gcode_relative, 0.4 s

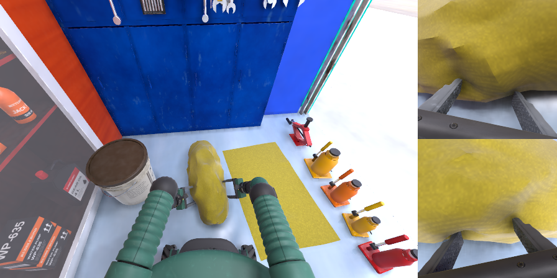R 604 -114 77, 30 60 -74, 85 18 50, 88. L 563 111 74, 52 -45 -73, -85 -17 -50, 88. Base. Head 0 47. Camera 112 0 1097, 68 0 -73, 0 -100 0

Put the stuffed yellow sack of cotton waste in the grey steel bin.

T1 G91 G1 X0.5 Y2.7 Z-0.6 A0.2 B-0.1 C0.2 S73.4
T2 G91 G1 X-0.2 Y-3.3 Z0.6 A0.1 B0.1 C0.4 S71.4
